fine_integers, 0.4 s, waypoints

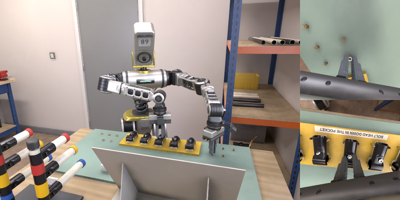R 468 11 71, 0 0 -100, 14 99 0, 14. L 620 234 35, 0 0 -100, 53 -85 0, 9. Base. Camera 1484 -220 582, -94 17 -29, 18 98 -2
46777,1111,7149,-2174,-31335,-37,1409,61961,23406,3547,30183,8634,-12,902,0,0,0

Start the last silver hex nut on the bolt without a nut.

46781,1173,6743,-531,-31404,-37,1409,61967,23426,3536,30180,8637,-14,0,0,-2,-1
